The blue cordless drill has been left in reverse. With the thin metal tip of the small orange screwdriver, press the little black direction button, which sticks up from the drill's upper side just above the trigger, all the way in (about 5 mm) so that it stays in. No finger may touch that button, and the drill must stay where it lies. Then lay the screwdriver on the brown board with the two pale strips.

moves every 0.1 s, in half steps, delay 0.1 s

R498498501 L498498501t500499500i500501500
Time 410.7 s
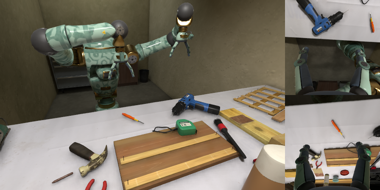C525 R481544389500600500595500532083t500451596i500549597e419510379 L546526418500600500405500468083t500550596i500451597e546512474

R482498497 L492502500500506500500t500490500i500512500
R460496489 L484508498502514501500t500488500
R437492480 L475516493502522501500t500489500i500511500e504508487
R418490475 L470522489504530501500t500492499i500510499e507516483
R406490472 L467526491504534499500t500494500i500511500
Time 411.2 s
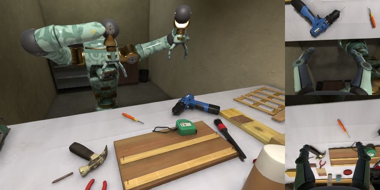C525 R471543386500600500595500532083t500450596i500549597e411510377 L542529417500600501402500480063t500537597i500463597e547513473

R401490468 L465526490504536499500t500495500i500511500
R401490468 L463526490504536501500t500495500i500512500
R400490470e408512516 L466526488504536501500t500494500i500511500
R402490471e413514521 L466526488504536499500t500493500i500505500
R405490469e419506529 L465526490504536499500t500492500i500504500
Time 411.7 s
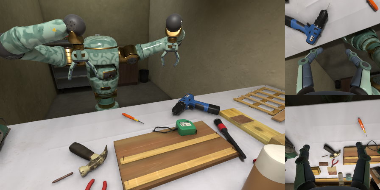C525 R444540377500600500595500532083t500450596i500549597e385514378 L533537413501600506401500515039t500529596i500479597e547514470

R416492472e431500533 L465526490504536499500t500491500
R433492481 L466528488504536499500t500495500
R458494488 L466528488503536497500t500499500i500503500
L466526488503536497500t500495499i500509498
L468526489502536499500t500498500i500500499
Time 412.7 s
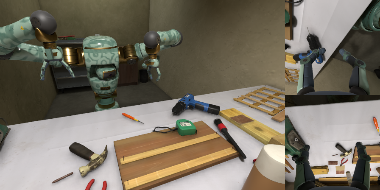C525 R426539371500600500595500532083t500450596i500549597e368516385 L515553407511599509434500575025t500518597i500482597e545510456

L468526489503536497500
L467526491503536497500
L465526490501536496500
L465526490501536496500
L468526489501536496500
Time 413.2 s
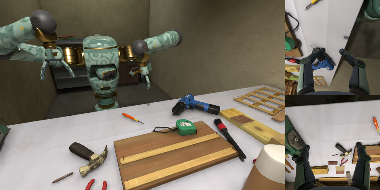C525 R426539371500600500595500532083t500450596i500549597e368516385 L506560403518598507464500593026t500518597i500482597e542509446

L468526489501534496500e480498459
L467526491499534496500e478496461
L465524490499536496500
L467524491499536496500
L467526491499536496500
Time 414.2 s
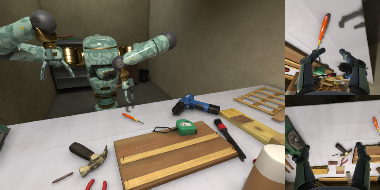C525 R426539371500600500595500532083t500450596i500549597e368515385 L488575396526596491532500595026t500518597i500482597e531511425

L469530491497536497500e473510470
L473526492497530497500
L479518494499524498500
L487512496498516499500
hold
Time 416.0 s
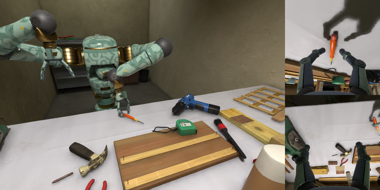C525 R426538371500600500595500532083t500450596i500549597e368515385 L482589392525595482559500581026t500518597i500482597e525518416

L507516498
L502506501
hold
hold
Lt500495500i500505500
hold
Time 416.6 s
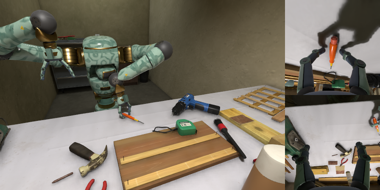C525 R426538371500600500595500532083t500450596i500549597e368515385 L483592391525595482559500581026t500518597i500482597e525521416

L501500502t500495500i500505500
Lt500495500i500505500
Lt500495500i500505500
Lt500495500i500505500
Lt500499499i500502499
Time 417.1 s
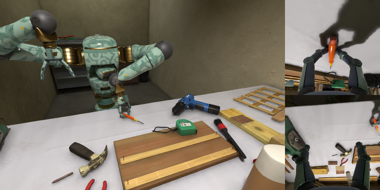C525 R426538371500600500595500532083t500450596i500549597e368515385 L483593391525595482559500581012t500511597i500488597e525521416

Lt500491496i500514494
Lt500483491i500524486
Lt500479487i500529480
hold
Lt500480488
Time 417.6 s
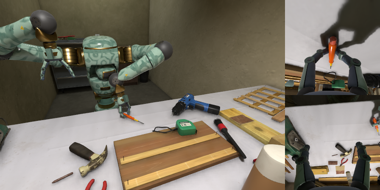C525 R426538371500600500595500532083t500450596i500549597e368515385 L483593391525595482559500581008t500509596i500490596e525521416

Li500529480
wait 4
L501496502
hold
L499498504
hold
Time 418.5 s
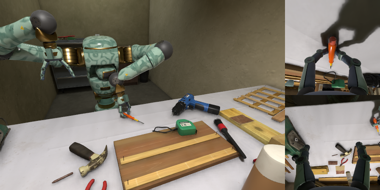C525 R426538371500600500595500532083t500450596i500549597e368515385 L483592392525595482559500581008t500509596i500490596e525521416

hold
L503488503
L505474504501498502500
L515456506504492507500
L527440508507486512500
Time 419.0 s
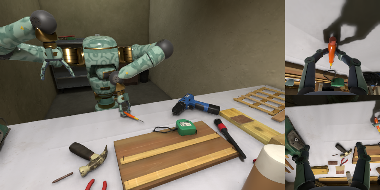C525 R426538371500600500595500532083t500450596i500549597e368515385 L484591392524595482559500581008t500509596i500490596e526519417

L537434510510480515500e542466557
L544434514511474520500
L546440515511474522500
L548450515510474524500
L548460513510474524500
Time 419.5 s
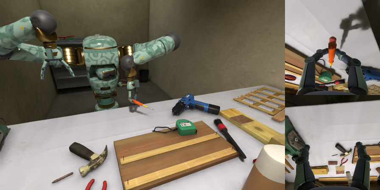C525 R426538371500600500595500532083t500450596i500549597e368515385 L494573395510599495541501591008t500509596i500490596e538513434

L546470515508474523500
L546476515506474522500
L546478515506474524500
L546480515506474524500
L548480515504474524500
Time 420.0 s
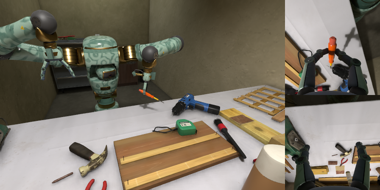C525 R426538371500600500595500532083t500450596i500549597e368515385 L505565398490599501520501598008t500509596i500490596e546517451

L546480515502474523500
L545482517500474523500
L545482517499474525500
L545482517497474524500
L546484515497474524500
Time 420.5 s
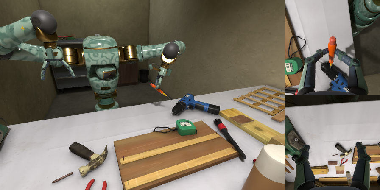C525 R426538371500600500595500532083t500450596i500549597e368515385 L519560403464593497492500600008t500509596i500490596e550524465

L546484515495474524500
L543486516494474523500
L543486518494474523500
L545486517492474523500
L545488517490474522500
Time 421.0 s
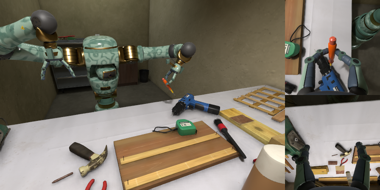C525 R426538371500600500595500532083t500450596i500549597e368515385 L532556406446582481467500594008t500509596i500490596e550530477

L543490516490474522500
L543490516488474521500
L543490516486474521500
L543492516486474521500
L541492516486474521500
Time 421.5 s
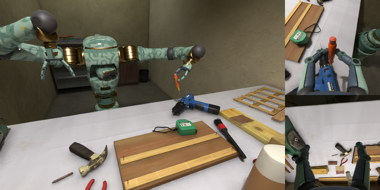C525 R427538371500600500595500532083t500450596i500549597e368515385 L544553410438566458444501583008t500509596i500490596e548535487

L541494518484474518500e490520522
L543494518483474516500e490524522
L543496516483474516500
L541496516481474517500
L537498515481474515500
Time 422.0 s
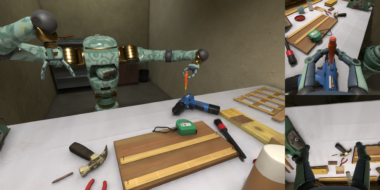C525 R427538371500600500595500532083t500450596i500549597e368515385 L557551414442547434425501566008t500509596i500490596e545541494

L532498513484480512500
L524498511489484509500
L511498505
L501498502498498499500
hold
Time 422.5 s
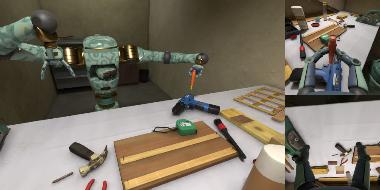C525 R427538371500600500595500532083t500450596i500549597e368516385 L565551417450532419415499552008t500509596i500490596e543544497

hold
hold
hold
L494496500
hold
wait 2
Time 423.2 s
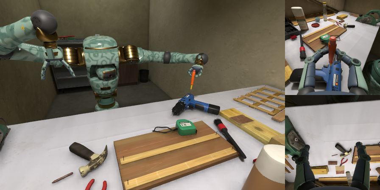C525 R427538371500600500595500532083t500450596i500549597e368515385 L565551417450532419415500552008t500509596i500490596e543544497

L499506502
L501514502
L501520502
L501520502
L499516502
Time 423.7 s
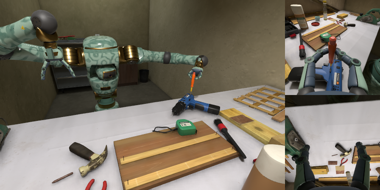C525 R427538371500600500595500532083t500450596i500549597e368516385 L565554417450532419415500552008t500509596i500490596e543544497

L498512501
L498508501
L498504501
L498504501
L498504501
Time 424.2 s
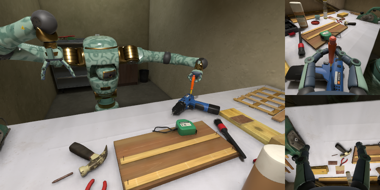C525 R427538371500600500595500532083t500450596i500549597e368515385 L566558417450532419415500552008t500508596i500490596e543544497

L498506501
L499508502
L499508502
L498506501
L498506501
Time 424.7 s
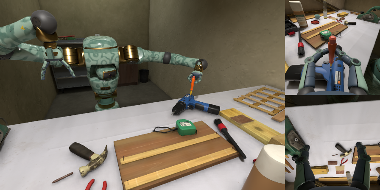C525 R426538371500600500595500532083t500450596i500549597e368516385 L566559417450531419415500553008t500508596i500490596e543544497

L499508502
hold
hold
L499492502
L498480499
L491468493505504497500
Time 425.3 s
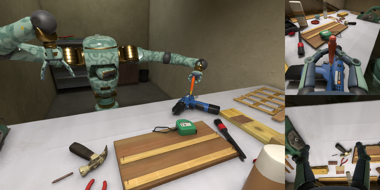C525 R426538371500600500595500532083t500450596i500549597e368516385 L566559417450532419415500553008t500509596i500490596e543544497

L482464484510508494500
L471472471515512490500
L465484461519516485500
L460492456522520481500
L457498455522520479500
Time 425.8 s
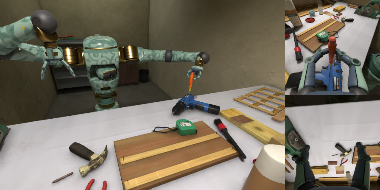C525 R427538371500600500595500532083t500450596i500549597e368515385 L561553412447542426419500558008t500509596i500490596e546539492

L457504453522520479500
L457504453522520479500
L457506453520520479500
L457508455519520476500e506464435
L459508455519520476500e502460434
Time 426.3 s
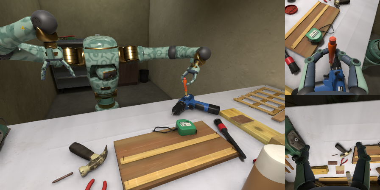C525 R427538371500600500595500532083t500450596i500549597e368515385 L549554397446568451433500575008t500509596i500490596e550531477

L459510455517520476500e498460427
L457512453517518476500e494468426
L457512453516518473500t500481490i500530479e489468422
L457514455516520473500
L457516455514520473500
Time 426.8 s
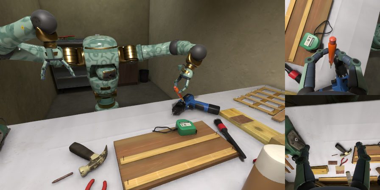C525 R427538371500600500595500532083t500450596i500549597e368515385 L538558384457587474449500586008t500509596i500490596e549521459

L457518455511520474500
L457518455512520472500t500480488i500528480
L457518455510520472500
L457520455510520472500
L457522455508520471500
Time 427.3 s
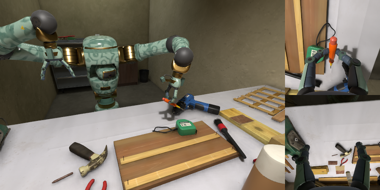C525 R426538371500600500595500532083t500450596i500549597e368515385 L527564371478597492467500594008t500509596i500491596e541516438

L456522457506520471500e445492429
L456524457506520471500e437494428
L456528457506520471500
L458536457504520470500
L461544460502518471500
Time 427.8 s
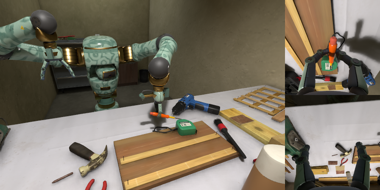C525 R426538371500600500595500532083t500450596i500549597e368515385 L515571358506600501486500599008t500509596i500491596e526514419

L466552466501516475500
Re502500499 L471556471500514479500e453552460
L481548480500510485500e463548469
L490536491500506492500
L496522499
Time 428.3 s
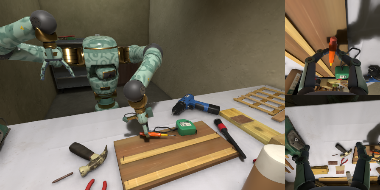C525 R426538371500600500595500532083t500450596i500549597e368515385 L507585349528596500500500600008t500509596i500491596e512524407

L499512502
hold
hold
hold
hold
hold
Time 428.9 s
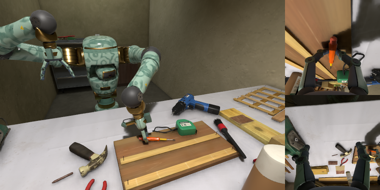C525 R426538371500600500595500532083t500450596i500549597e368515385 L507588348529596500501500600008t500509596i500491596e511526406

L503500505
L505500505
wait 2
Lt500482490i500525484
Lt500492497i500512495
Lt500501500i500499500
